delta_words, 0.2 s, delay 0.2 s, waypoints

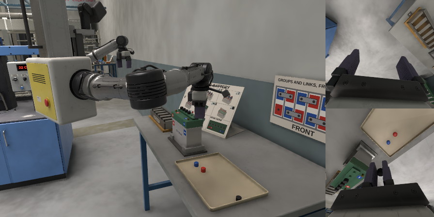R 145 262 822, 0 100 0, -27 0 -96, 16. L -280 110 1538, 0 100 0, 74 0 -68, 94. Base. Camera 477, -1 27 96, 100 3 0

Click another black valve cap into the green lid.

R left 9 away 85 cw 41 close 6 L right 0 B500500500
